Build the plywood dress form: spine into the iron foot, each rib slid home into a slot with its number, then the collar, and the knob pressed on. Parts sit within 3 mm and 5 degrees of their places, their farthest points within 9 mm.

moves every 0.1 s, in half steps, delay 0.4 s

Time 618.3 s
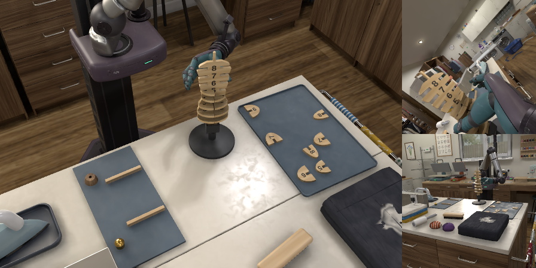C549 R506716485518504402402491481096t516487623i521605624m504606625r488607622l472604602e481643544

B502520500
B503528499
B504536499
B504542499
R499498501 B505549499
B505554499
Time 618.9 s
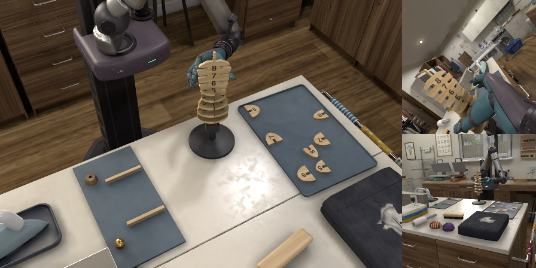C549 R511716487518504402402491481096t516487623i521605624m504606625r488607622l472604602e485644546

B506559499
B506563499
B507567498
B507569498
B507570498
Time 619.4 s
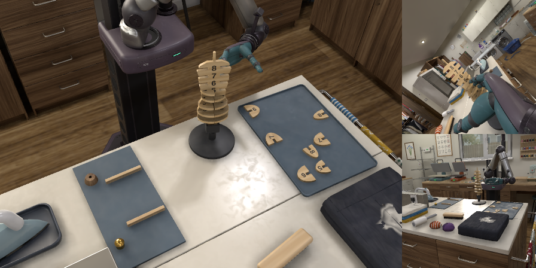C549 R531716495518504402402491482096t516487623i521605624m504606625r488607622l472604602e506643554

B507571499
B507570499
B507568499
B507566498
B506563498
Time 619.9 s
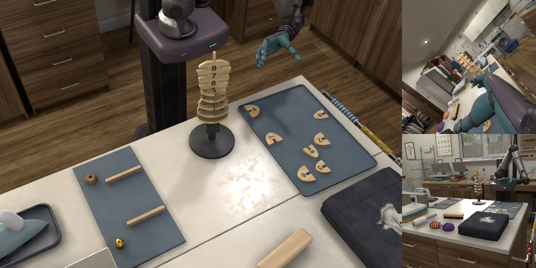C549 R566716510517504402402491482096t516487623i521605624m504606625r488607622l472604602e538643568

B506558499
B505553499
B505547499
B504540499
B503533500
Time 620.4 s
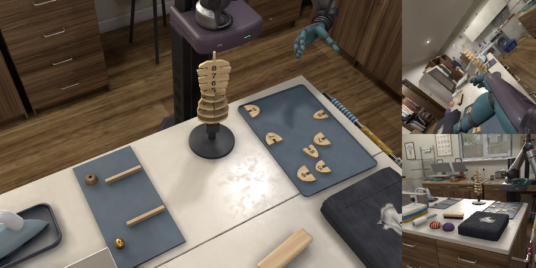C549 R595716522517504401402491483096t516487623i521605624m504606625r488607622l472604602e571643581

B502526500
B502518499
B501509499
hold
hold
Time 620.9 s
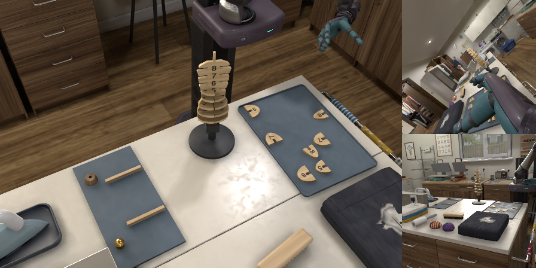C549 R617716531517504401402491483096t516487623i521605624m504606625r488607622l472604602e592643590

hold
hold
hold
hold
hold
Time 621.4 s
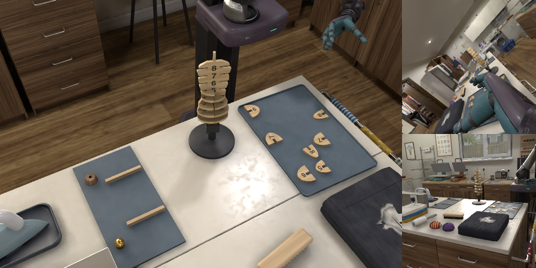C549 R620716532516504401402491483096t516487623i521605624m504606625r488607622l472604602e596643592

R496500496503500503500
R492504488508500510500
R490508472515500519500
R485514457523498529500
R480518439532498539500
R475524423539496549500
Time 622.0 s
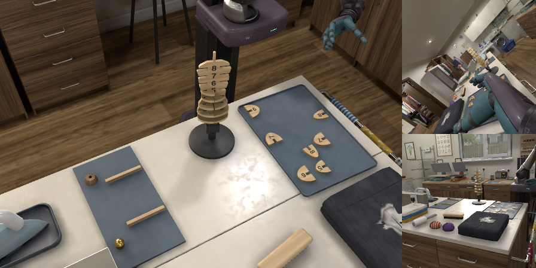C549 R620716532516505401402490483096t516487623i521605624m504606625r488607622l472604602e597643592

R474528412546494557500
R471530407549492563500
R472532405549490565500
R471532404549490565500
R474534404547488564500
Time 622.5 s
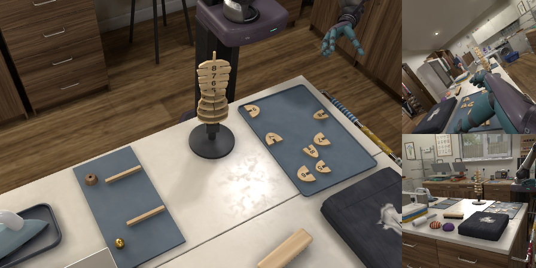C549 R618720522514526404406472479096t516487623i521605624m504606625r488607622l472604602e594642588

R472534402547486564500
R472536402547482564500
R474536404547482564500
R474536404547480564500
R476538404547478564500
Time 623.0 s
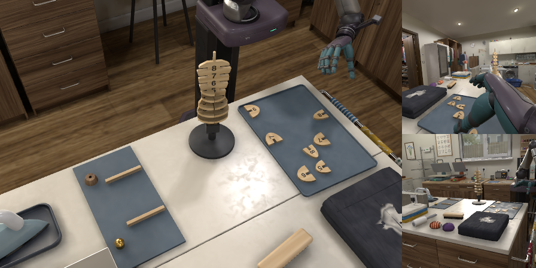C549 R612728504502558419426446460096t516487623i521605624m504606625r488607622l472604602e589640579

R475540402545476564500
R475540402545474564500
R475542405543472563500
R475542405543472563500
R475544405542470561500
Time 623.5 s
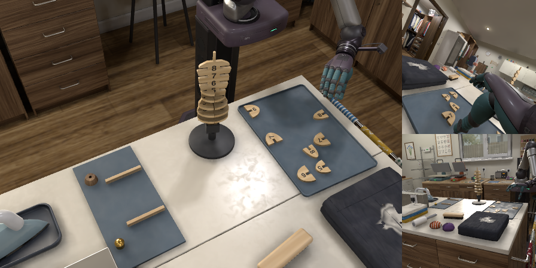C549 R607736486481578440458438434096t516487623i521605624m504606625r488607622l472604602e586642570

R475546405542468561500
R475548408542466561500
R475550411542464561500
R477552412539464562500
R477552415537464557500
